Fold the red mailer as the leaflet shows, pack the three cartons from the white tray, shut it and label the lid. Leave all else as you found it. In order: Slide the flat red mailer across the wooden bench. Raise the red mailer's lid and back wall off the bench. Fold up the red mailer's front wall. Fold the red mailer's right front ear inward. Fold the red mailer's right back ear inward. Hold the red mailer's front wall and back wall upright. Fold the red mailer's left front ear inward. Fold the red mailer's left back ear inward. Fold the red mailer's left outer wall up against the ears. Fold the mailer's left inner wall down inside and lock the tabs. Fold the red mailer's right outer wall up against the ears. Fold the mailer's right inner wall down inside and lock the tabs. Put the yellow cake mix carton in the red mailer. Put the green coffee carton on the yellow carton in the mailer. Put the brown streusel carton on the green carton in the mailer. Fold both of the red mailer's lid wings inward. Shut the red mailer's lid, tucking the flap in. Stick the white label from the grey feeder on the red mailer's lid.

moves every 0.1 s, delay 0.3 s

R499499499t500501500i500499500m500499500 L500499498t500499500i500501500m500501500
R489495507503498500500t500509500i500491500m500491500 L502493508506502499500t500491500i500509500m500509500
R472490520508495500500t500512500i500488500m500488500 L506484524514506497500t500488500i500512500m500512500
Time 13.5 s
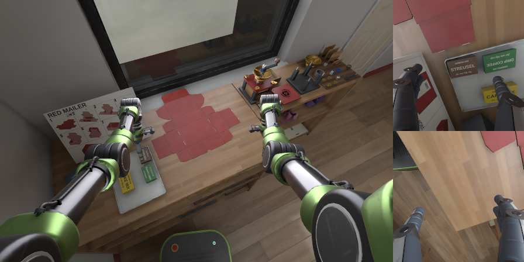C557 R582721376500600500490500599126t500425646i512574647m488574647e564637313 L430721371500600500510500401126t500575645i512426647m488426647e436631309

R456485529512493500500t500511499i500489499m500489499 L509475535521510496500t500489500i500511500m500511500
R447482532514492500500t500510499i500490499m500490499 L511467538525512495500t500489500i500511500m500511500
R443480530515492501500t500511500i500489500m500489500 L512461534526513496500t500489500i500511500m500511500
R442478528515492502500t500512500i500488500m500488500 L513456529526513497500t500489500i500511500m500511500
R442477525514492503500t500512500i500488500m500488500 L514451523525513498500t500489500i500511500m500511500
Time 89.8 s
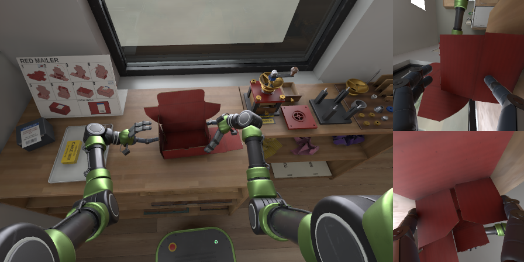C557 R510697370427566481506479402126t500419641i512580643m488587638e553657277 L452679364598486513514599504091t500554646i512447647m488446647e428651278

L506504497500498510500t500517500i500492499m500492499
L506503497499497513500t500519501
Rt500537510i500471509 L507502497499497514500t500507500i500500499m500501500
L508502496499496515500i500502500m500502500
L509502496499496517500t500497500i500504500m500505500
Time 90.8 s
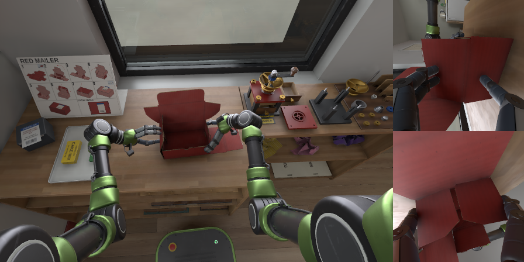C556 R510697370427566481506479402126t500419642i512580643m488587637e553657277 L458684362594527520473596501072t500547645i512456646m488459646e435656268

L514509492497498536500t500495500i500506501m500505500
L511511493497499534500t500495500
L508512494497499530500t500495500i500501500m500505500
L506512495497500525500t500495500i500499500
L504512496496500522500t500495500m500499500
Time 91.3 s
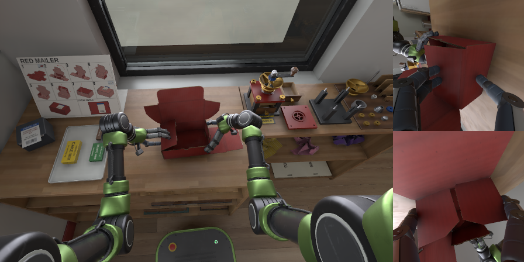C556 R510697370427566481506479402126t500419642i512580643m488587637e553657277 L463687359571567522432573496062t500540645i512459647m488463647e442657264

L503513497496501519500t500495500m500499500
L501516497495501518500t500495500
L500517497495501516500t500495500m500501500
L500518498494500515500t500499500m500501500
L501519498493499515500t500496499i500505500m500505500
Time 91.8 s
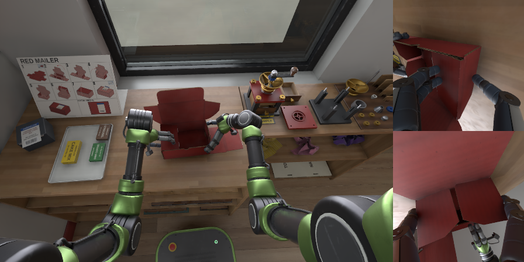C556 R510697370427565481506479402126t500419641i512580643m488587637e553657277 L464692358544588519411545493056t500533646i512458647m488462646e446657266

L502519499492498515500t500496499
L504519500492498515500
L503516500493499513500
L500511499t500497500i500505500m500507500
L497506498t500496500
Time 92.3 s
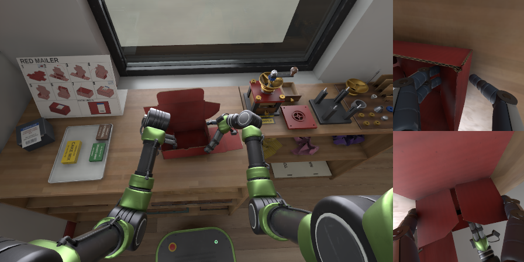C556 R510697370427565481506479402126t500418641i512580643m488588637e552657277 L464699358523597511403524489049t500527645i512460646m488462646e450655271

Lt500495499i500506499m500507499
L497501499500499498500t500495499i500508499m500508499
L496499499502499494500t500494499i500509499m500509499
L495498498504499491500t500494499i500509499m500510499
L495497498505499489500t500494499i500509499
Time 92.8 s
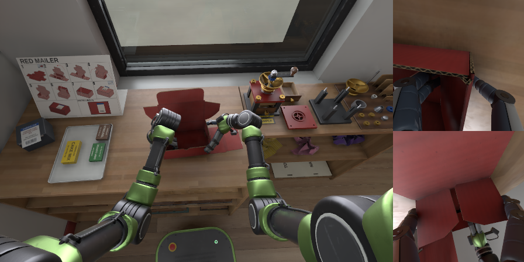C556 R509697370427565481506479402126t500418641i512581643m488588637e552657277 L464703357513599506402514488043t500524644i512462646m488465647e451654273

L495497498505499488500t500494498m500510498
L495497498505499488500t500494498i500508499
L496498498504500490500t500491497i500510498m500512497
L497499498t500491497i500509498m500512497
L498501499500500499500t500491498i500510498m500513497
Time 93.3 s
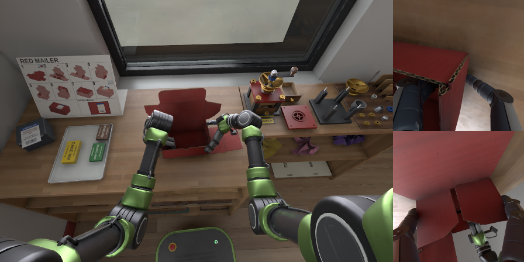C557 R510697370427565481507479402126t500419641i512581643m488588637e553657277 L462702357526596512405527487034t500520643i512468646m488470647e448656268

L498502499498500503500t500490497i500510498
L499504500497500506500t500489497i500511498m500512497
L500506500497501508500t500488496i500512498m500513496
L501507500497501509500t500487496i500513498m500514496
L501509499496501510500t500486495m500515496
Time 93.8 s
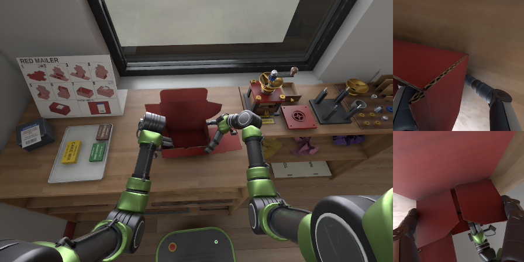C556 R509697370427565481507479402126t500419641i512581643m488588637e553657277 L461703357529595512406530487029t500517643i512470646m488473647e447656268

L501509499496501509500t500485494i500515497
Lt500484493m500517495
Lt500484494i500516497m500519495
hold
L501507498500500502500t500484493i500517496m500520494
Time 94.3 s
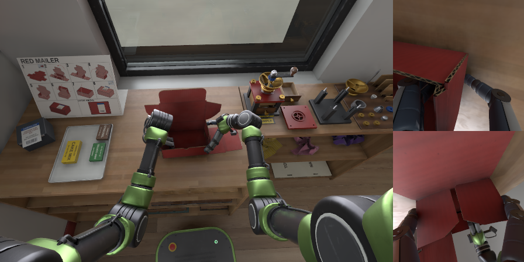C556 R509698371427565481506479402126t500419641i512581643m488588637e552657277 L461703358519598508403520487028t500516643i512470646m488472647e449655272

hold
Lt500482492i500518495m500521493
hold
L501504498500500499500t500481492i500519496m500523493
L500500498502500496500
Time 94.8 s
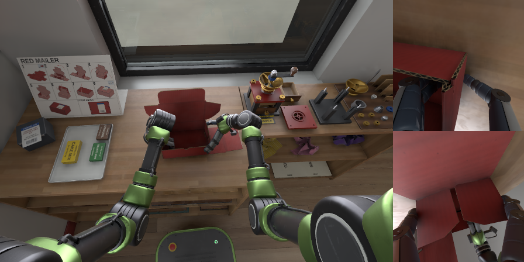C556 R509697371427565482506479402126t500419641i512581643m488588637e553657277 L462703358518598508403519487027t500516643i512471646m488472647e450655272

L500496498503500494500t500479491i500519496
Ri500471509m500475511 L500492498504500492500
L501490499504499492500t500479490i500517495m500522492
L501491499504499491500
L501494499504499492500
